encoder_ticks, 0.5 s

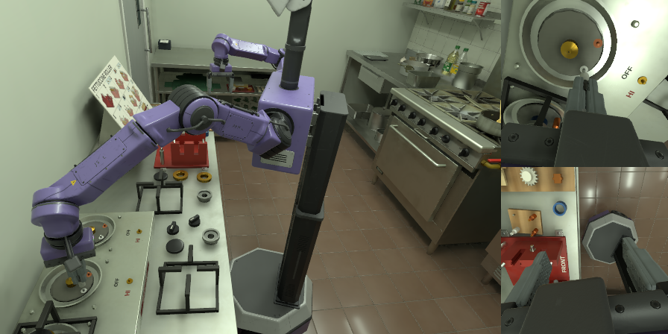R joints 155 84 42 124 60 125 -125, 386 -350 248, 0 0 -100, -87 -50 0, 94. L joints 136 39 -31 66 16 -68 -83, 440 660 128, 0 0 -100, -82 -57 0, 5. Torso joints 795. Base. Camera 14 1049 771, 11 -83 -55, -98 -19 9
3806,3004,2531,3457,2733,3474,621,94,3600,2491,1696,2804,2229,1275,1101,5,795,0,0,2048

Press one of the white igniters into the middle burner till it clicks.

3806,3004,2531,3457,2733,3474,621,94,3578,2504,1710,2798,2227,1292,1092,0,795,0,0,2048
